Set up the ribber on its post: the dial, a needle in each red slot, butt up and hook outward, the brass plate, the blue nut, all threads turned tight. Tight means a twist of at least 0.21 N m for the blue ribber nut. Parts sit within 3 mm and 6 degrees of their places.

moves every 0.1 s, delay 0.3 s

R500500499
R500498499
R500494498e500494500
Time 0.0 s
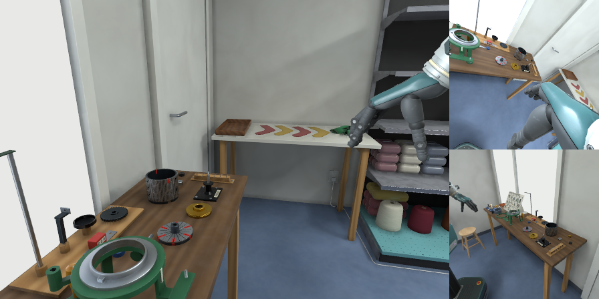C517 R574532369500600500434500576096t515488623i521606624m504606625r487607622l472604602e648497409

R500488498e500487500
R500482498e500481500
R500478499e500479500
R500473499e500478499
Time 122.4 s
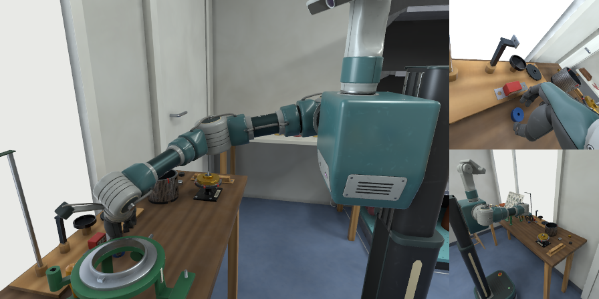C517 R430608398499600504458496591042t515518624i523575625m506576625r490540566l479539560e493543437

R501503500
hold
hold
hold
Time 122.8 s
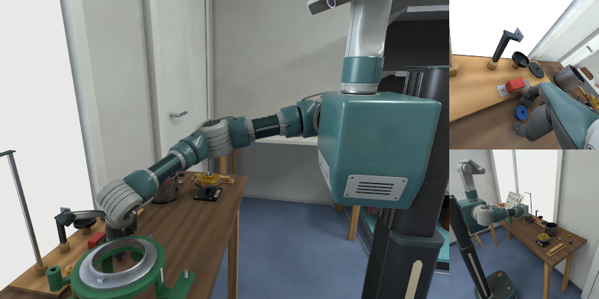C517 R429610398498600503458496591042t515518624i523575625m506576625r490540566l479539560e493545436

hold
Rt500505500i500495500m500495500
hold
Rm500495500
Rt500505500i500496500m500495500
Ri500496500m500495500
Ri500496500m500495500
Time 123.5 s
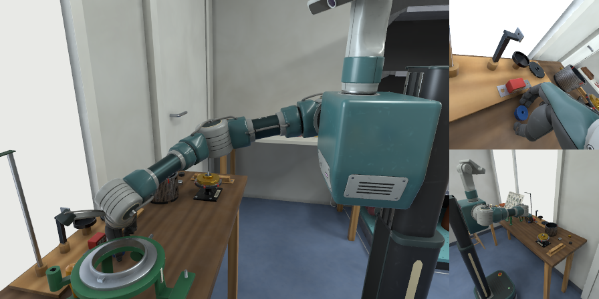C517 R429610398498600503458497591037t515519624i523572625m506572625r490540566l479539560e493545436

Rt501506500i500495500m500495500
Ri500496500m500495500
Rt501507500i500495500m500495500
Rt500507500i500495500m500495500
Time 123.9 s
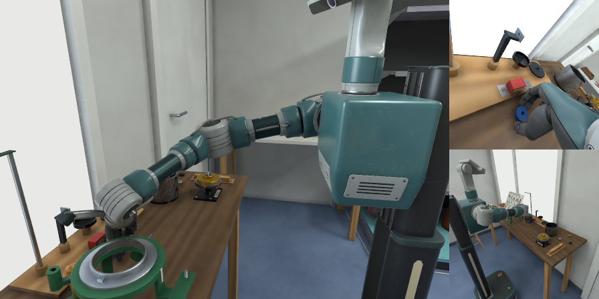C517 R429610398498600503458497591031t514520624i523567625m506566625r490540566l479539560e493545436

Rt500503499i500495500m500499499
Rt501506499i500499500m500498499
Rt501516497i499496499m500494498r500500498l500500499
Rt503526494i499493497m499490496r500500497l500500497
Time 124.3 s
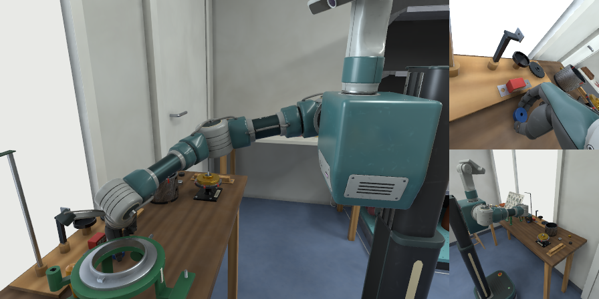C517 R429610398498600502458497591026t515521625i524562625m506561626r490540566l479539560e493545436

Rt503532491i498489496m499488495
Rt503530491i498489495m499488494r500500497l501500497
Ri498487495m500487494r500500497
Rr500500497l501501498
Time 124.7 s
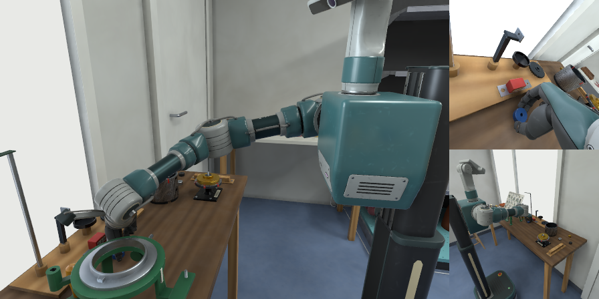C517 R429610398498600503458497591023t515522625i524561626m506560625r490540565l479539558e493545436

Rr500500497l500500498
hold
Rr500501497l500500498
R501500501
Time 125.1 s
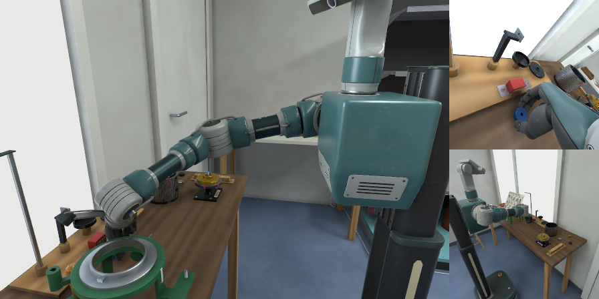C517 R429610398498600503458497591022t515523625i524561625m506560625r490540561l479540555e493545436

R501495501
R501482501r499501498l500501499
R502465501
R507453508500497500500
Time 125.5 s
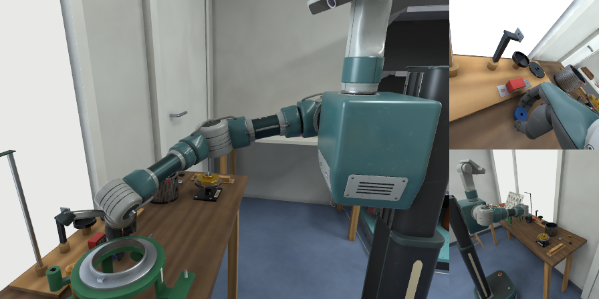C517 R429610398498600503458497591022t515524625i525561625m507560625r491541558l479540553e493545436

R513449520500492500500r500502499l500501499
R520451535500486500500
R527457547500481500500
R532468554501478500500e526468578
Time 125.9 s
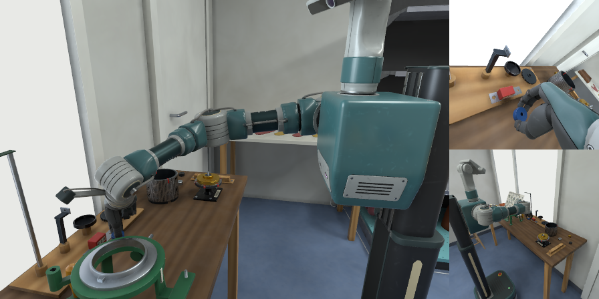C517 R431596400498600503455496589022t515524625i525561625m507560625r490541556l478541552e492538441

R534483556501477500500
R534495556500477499500
R533500556500477499500
R533499555500477500500e561505566
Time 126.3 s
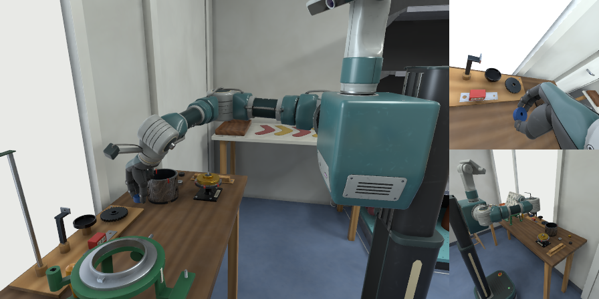C517 R442580420496600503433495574022t515524625i525561625m507560625r490543556l478542551e498525469

R533500555500477500500
R533500555500477500500
R533499556500477500500
R533499556501477500500
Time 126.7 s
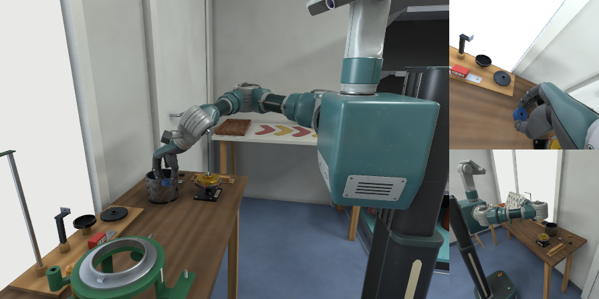C517 R456580443496600502412496547022t515524625i525561625m507560625r490543556l478542551e520523498

R533500556501477500500
R532500553500478500500
R529500549500480500500
R522500538500484501500
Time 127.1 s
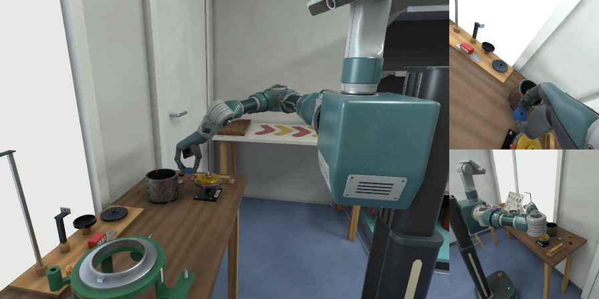C517 R470580467496600501401496516022t515524625i525561625m507560625r490543556l478542551e554525517

R513500523501490500500
R506499510501495500500
hold
hold
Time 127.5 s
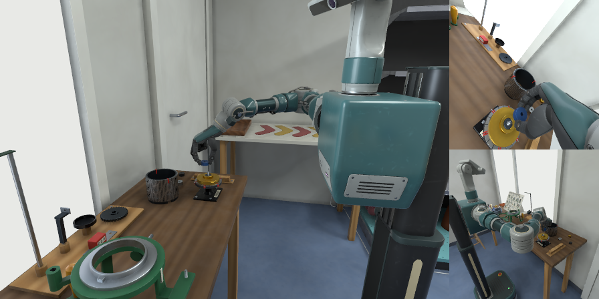C517 R481580485495600499401495490022t515524625i525561625m507560625r490543556l478542551e582528520

hold
hold
hold
Rt504529491i497486495
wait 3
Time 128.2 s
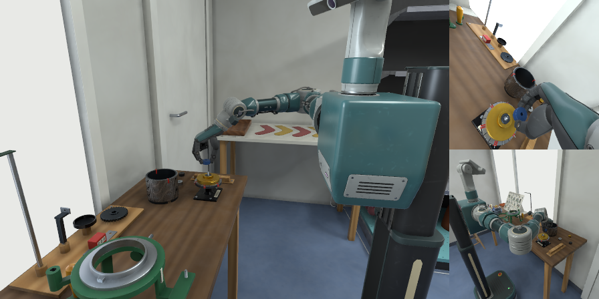C517 R482580487495600499401495488022t515524625i525561625m507560625r490543556l478542551e585528519

R504502494500499500500
R506505490
R506511491
R503516494
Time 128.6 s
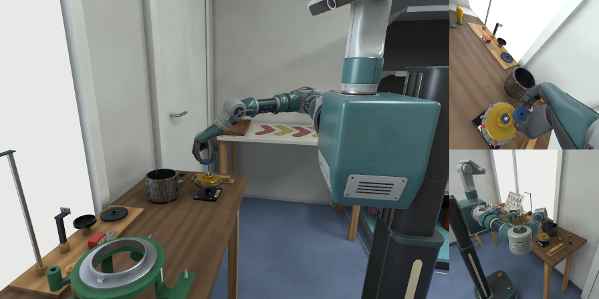C517 R482580487495600499401495488021t515524625i525560625m507560625r490543556l478542551e585528519

R501518497500500499500
R501515498
R501508499
hold
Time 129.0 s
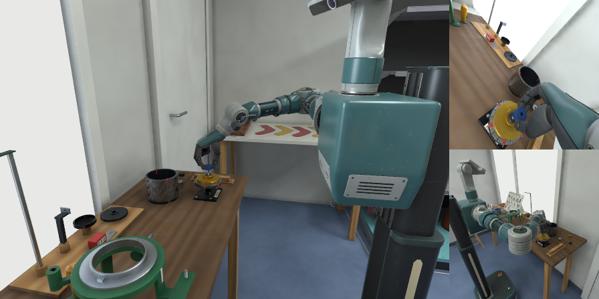C517 R483585484496600499401495487021t515524625i525561625m507560625r490543556l478542551e585529519

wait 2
R501501499
R501502499
R501503499
R500503499
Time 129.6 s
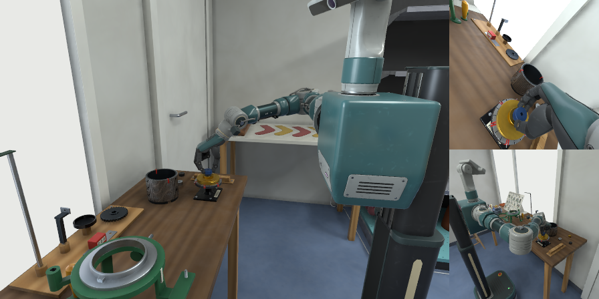C517 R483588484496600499401496487021t515523625i525560625m507560625r490543556l478542551e584529519

hold
hold
hold
R500502499500506500500
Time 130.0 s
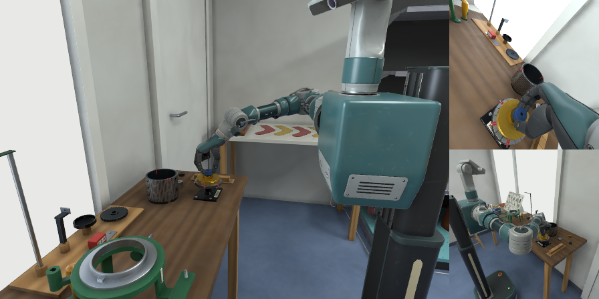C517 R483589484496600499401496487021t515523625i525560625m507560625r490543556l478542551e584529519

R501502500500513500500
R501503500501525500500
R501502501501536500500
R502502501500545500500e473498502
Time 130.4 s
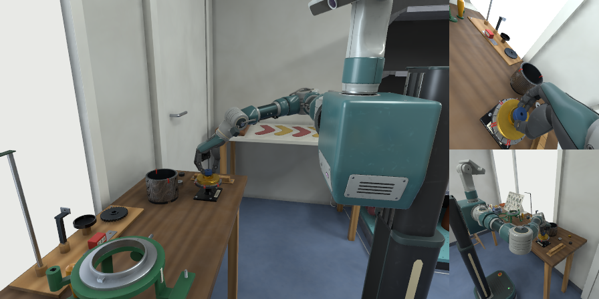C517 R483589484496600499400496492021t515523625i525560625m507560625r490543556l478542551e584529519

R502502501500551500500
R502502501500556500500e445497497
R503501501501557500500
R503501501501558499500
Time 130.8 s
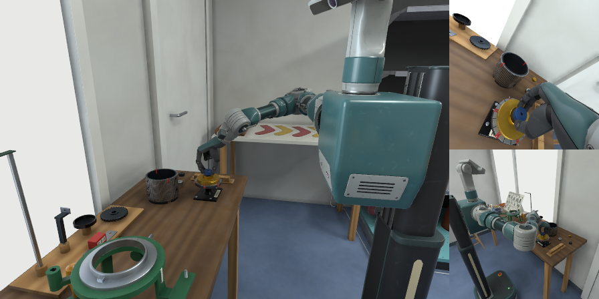C517 R484589484496600501410496543021t516524625i525561625m507560625r490543556l478542551e578529520

R503501501501558499500i496485494m499488495e443501484
R504502500501557499500
R504501499501557499500
R504501498500557498500
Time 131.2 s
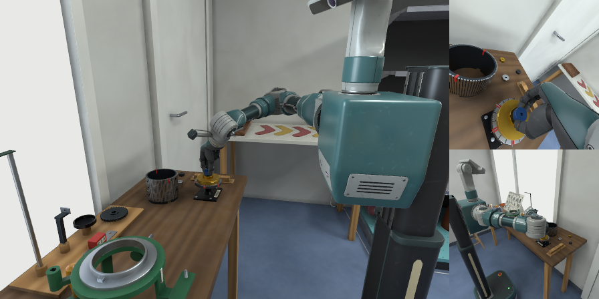C517 R484589485498600503469497595021t515523625i525560625m507560625r490543556l478542551e555528517

R504501498501557498500
R504501497501558499500e471454478
R504501497501558499500e481465484
R503500497501559500500e492489493
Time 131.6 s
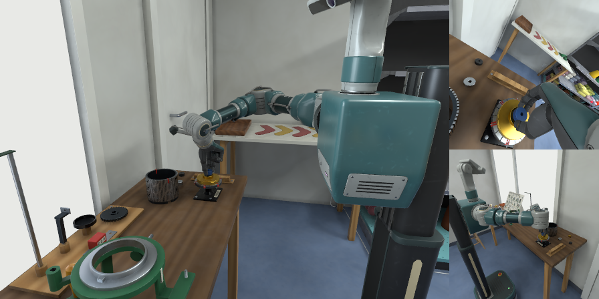C517 R485589485502600503547497588022t515523625i523560625m506559625r490543556l478542551e537527510

R503501497500558499500
R502501496499557499500
R502501496499557499500e512507509
R501501496500557499500
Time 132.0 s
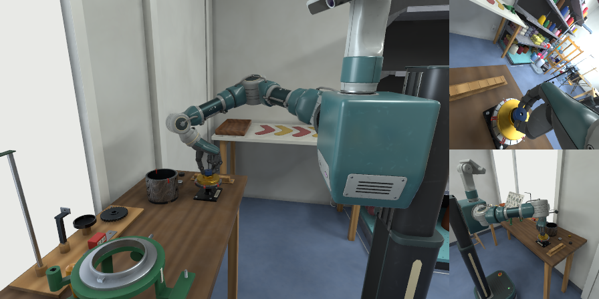C517 R486589484504600502597496525022t515523625i523561625m506559625r490543556l478542551e529516504

R501501496500557499500
R500501497500557500500
R500501497500557500500
R500501497499557500500t502529491i498486495m499489495
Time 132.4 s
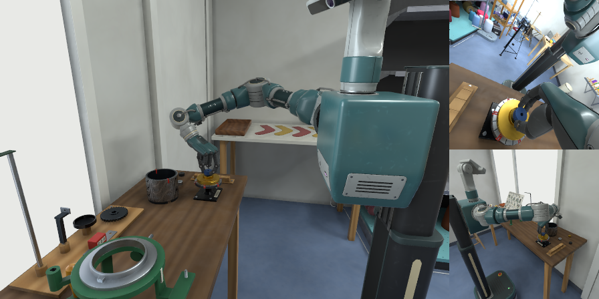C517 R485589483504600498585496447022t515523625i523561625m506559625r490543556l478542551e534518508

R499501498499557500500
R499501499499557500500
R499501499500557500500
R499501500500555500500
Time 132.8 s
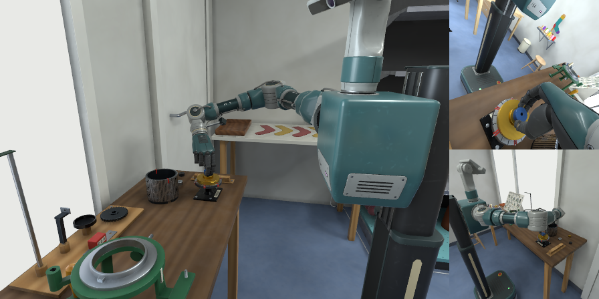C517 R485589483501600496520496402021t514523625i524560625m506559626r490543556l478542551e550521515

R499501500500550501500
R499501500500543501500
R499501500499531501500
R499500500499520501500
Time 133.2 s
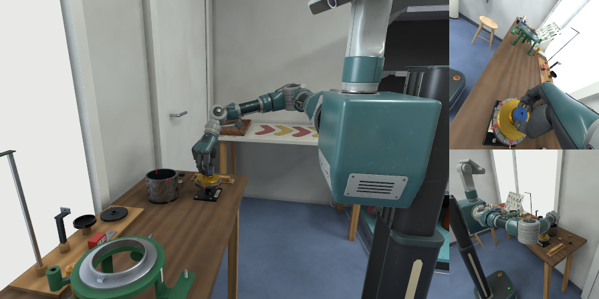C517 R484589483499600497444497417021t514524625i524561625m506560626r490543556l478542551e571524520

R500500500500510501500
hold
Rt504528491i497485494
hold
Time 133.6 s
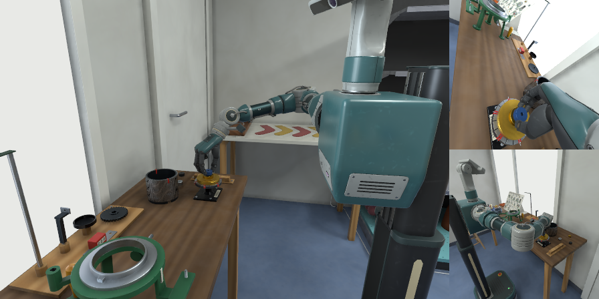C517 R484589483497600497417496445021t514524625i524561625m506560626r490543556l478542551e581527520

hold
R500501499t503520495i498489496m500492496
R500501499500499500500t501506499i499497499m500498499
Rt500499500i500501500m500501500
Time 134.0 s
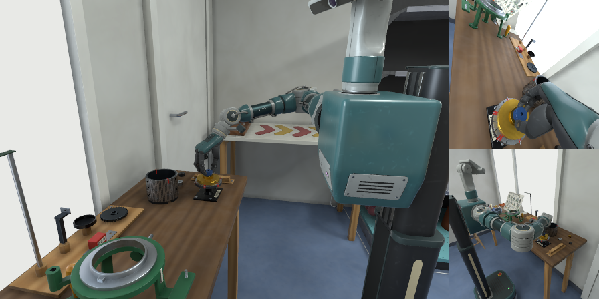C517 R484589483496600497416495446021t514524625i524561625m506560626r490543556l478542551e582527520

R500501499500498500500t500499500i500501500m500501500
R500500499501494500500t499499500i500502500m500502500
R501500499501488500500t499498500i500502500m500503500
R502499499500475500500t500496500i500508500m500508500r500499502l500499501
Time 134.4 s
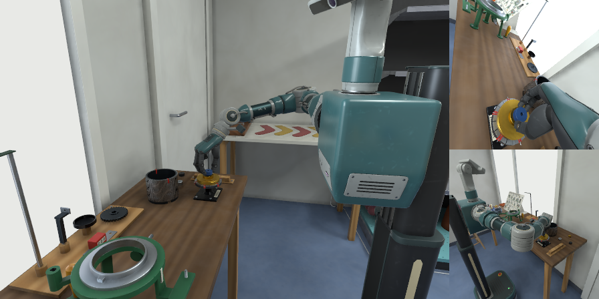C517 R483589483497600497416495445025t515522625i524562625m506561626r490543556l478542551e581527520

R503499500500463500500t500495500i500510500m500511500r500498504l501498503
R503498499500454500500t501499500i499507500r500499503l501498506
R503498499500448501500t501502500r500499506l500500504
R502498499499444500500t501503500m501501500l500500502
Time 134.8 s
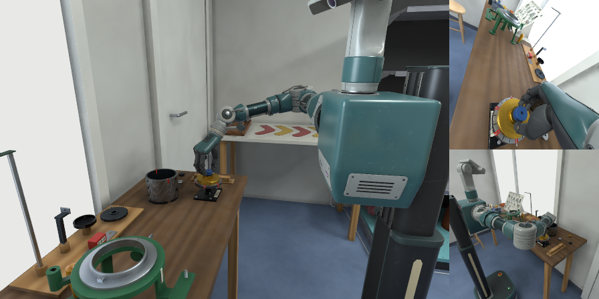C517 R484589484498600497433496426033t514519625i524568626m506566626r490542557l478541552e578526520

R502499499500443500500r500500504l500500502
R501499499500443500500t500501500r500500502e447495485
R501500499500443500500r500500502e447491481
R501499499501443500500l500500502
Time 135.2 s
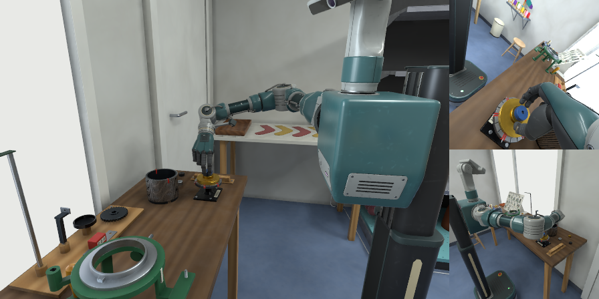C517 R485589484500600495501495400038t515520625i524572626m506573626r490541563l478540556e561524518

R501499499501444500500
R501500499501444500500t500501500r500499501e466494481
R500500500501443500500l501499501
R500499500501443501500e480490486
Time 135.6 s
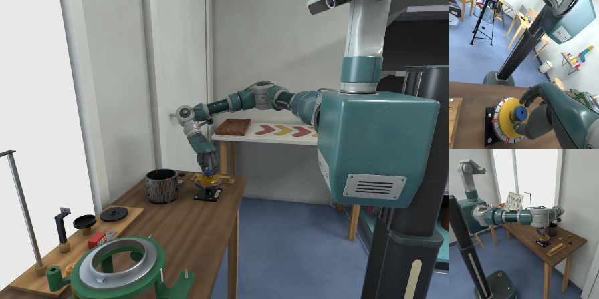C517 R485589484503600496574495432037t515520625i524572626m507573626r490541565l478540559e541522512

R501499499501443501500e486488489
R501499499501443501500
R501499499501443500500
R501500499501444500500e505491502
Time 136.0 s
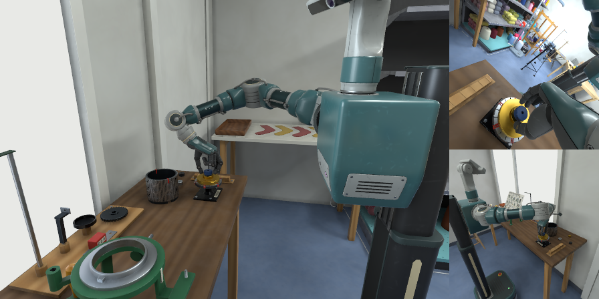C517 R485589484504600499600496507037t515521625i524572626m507573626r490540566l479539560e530519505

R501500499500444500500
R501500499500444500500
R501500499500444501500e527492514
R501499499500444501500
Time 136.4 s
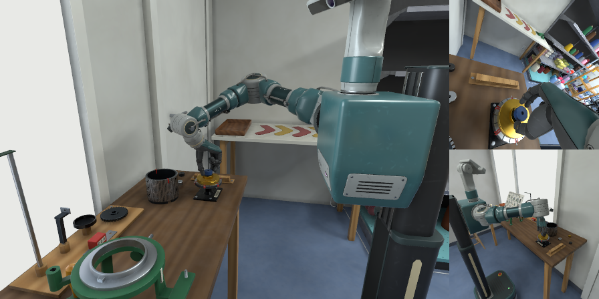C517 R485589484503600503563496578037t515521625i524572626m507573626r490540566l479539560e529514504

R501499498500444500500e546506523
R501500498500444500500e558525527
R501499499500444501500
R501499500500445501500e571530518
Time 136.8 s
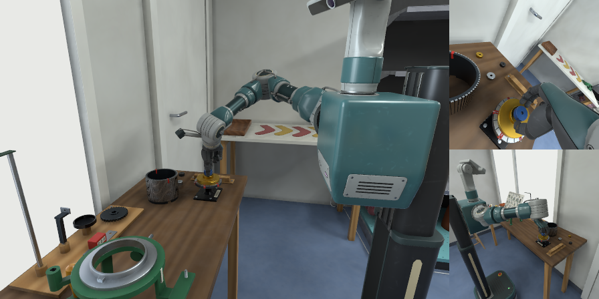C517 R485589484500600504487496599037t515521625i524572626m507573626r490540566l479539560e540511510

R501499500500446501500
R501500501500449501500
R501499501500454501500
R500499500499459501500
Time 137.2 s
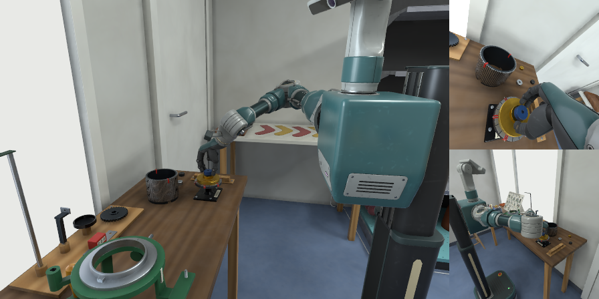C517 R485589483498600502420497559037t515521625i524572626m507573626r490540566l479539560e565521519

R499499500499469501500
R500500501499480501500
R500500500500490501500
hold
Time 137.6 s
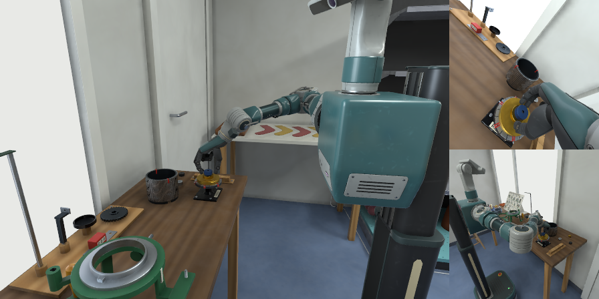C517 R485589483496600500400496499037t515521625i523572626m507573626r490540566l479539560e584528519

R501499499
R501499499
hold
hold
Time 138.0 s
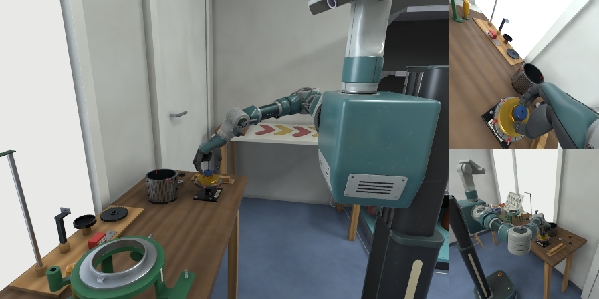C517 R485589484495600500401495486037t515521625i523572626m507573626r490540566l479539560e586528519

Rt500506500i500494500m500494500
hold
R501499498500501499500t500506500i500494500m500494500
Rt500506500i500494500m500494500
R501499499500501500500t500501500i500499500m500499500
Rt501511497i499495498m499495498r500501499l500501499
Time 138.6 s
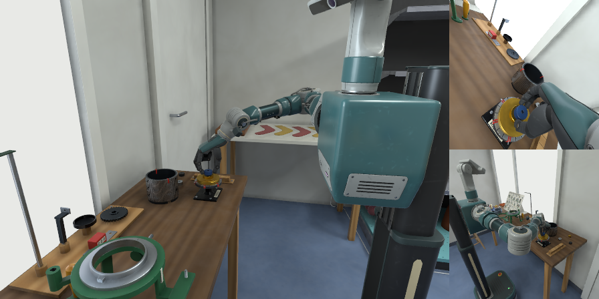C517 R485589484495600500401495487028t515525625i524568626m507569626r490540566l479539560e586528519

R501500499t502520494i499491497m499491496r500500497l500500497
R501500499500502500500t502526490i498487495m499487494l501500497
R500499499500506500500t502525491i498487496r500500497l501500497
R500499499500511500500t502525491i498486496m500486495r500500497l501501497
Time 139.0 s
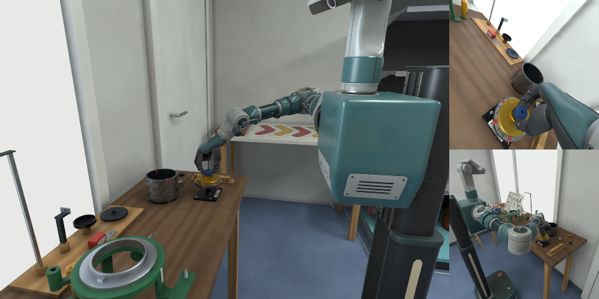C517 R485589484496600499401496488025t515527625i524566626m506567626r490540566l479539560e586528519

R501499499500522500500r500500497
R501499499500534500500m500487495r500500497l500500498
R500499499501542500500i498487496r500500497l500500498
R500499499500548500500
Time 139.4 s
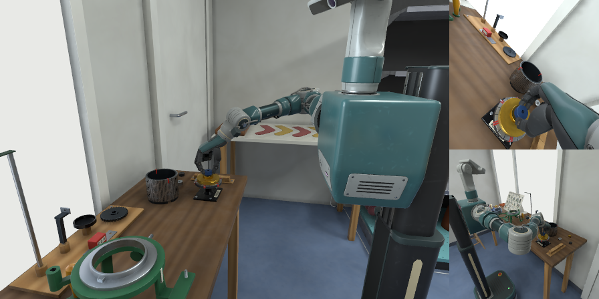C517 R485589484496600499400496496022t515528624i524565625m506566625r490540562l479539556e585528519

R500499499500553500500r500501498l500501498e442485495
R500499500500556500500
R500499500501557499500
R500499500501557499500r499501499l500501499e441492482
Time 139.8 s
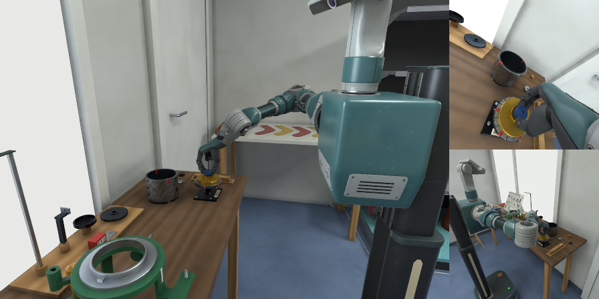C517 R485589483497600502413496550022t515528624i524565625m507566626r491540559l479540553e573525520

R500499500500557499500e448492479
R501499500500557499500e455484477
R501499500500558499500t504527491i498489497r500501499e462480477
R501499500500558499500e471483480
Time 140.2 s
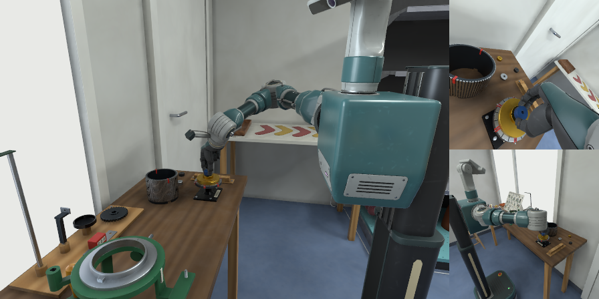C517 R484589484499600504475496597022t515528624i524564625m507565625r490541557l479541552e547521514

R501499500500557499500e479493485
R502499500499557499500
R502499500499558499500
R502499499499558499500e499508501
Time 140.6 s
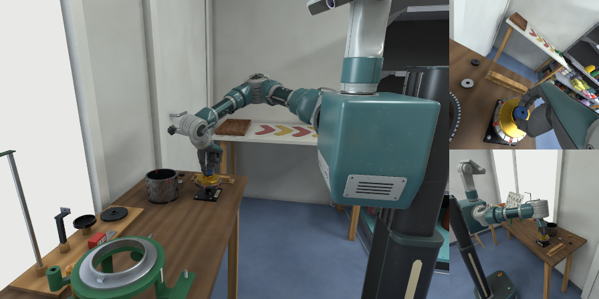C517 R484589484502600504553496584022t514528624i524564625m507565625r490542556l478542551e531514505

R502499499500558500500
R502499499500558500500
R502499499499557500500
R502499499499557501500t505527490i498489496r500501499
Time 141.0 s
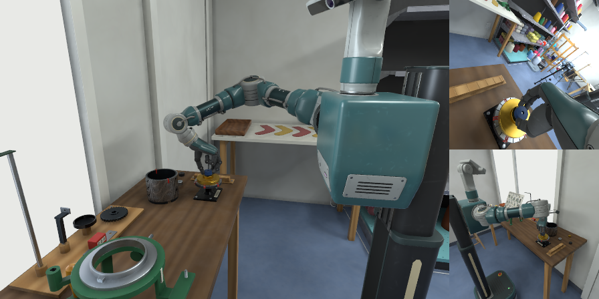C517 R484589484505600501598495519022t514527624i524564625m507565625r490542556l478542551e528516504

R502499499499558501500
R502499498499558501500
R502499499499558501500
R502498499499558501500
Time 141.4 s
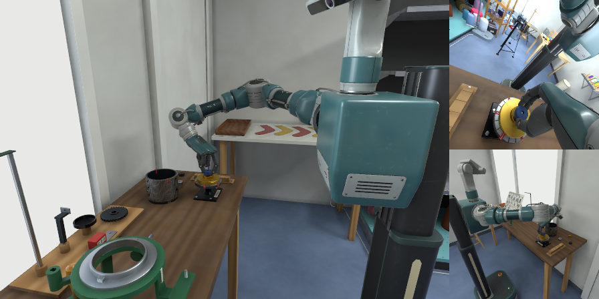C517 R485589484504600499582496442022t514528624i524563625m507565625r490542556l478542551e536520509

R501498499499558501500t506527491
R501499499499558501500
R501498499499556501500
R501498499499551501500
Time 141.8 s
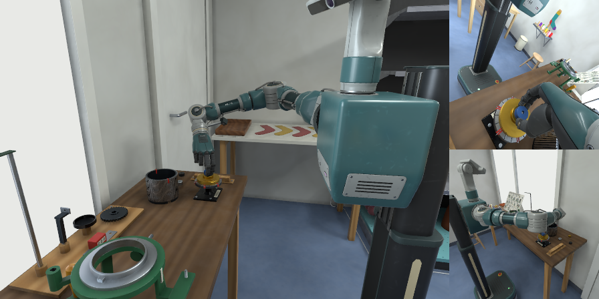C517 R485589484502600497514497401021t514528624i524563625m507565625r490543556l478542551e555522517

R501498498500546501500
R501498498500535501500
R501498498499523502500
R500498499499512501500
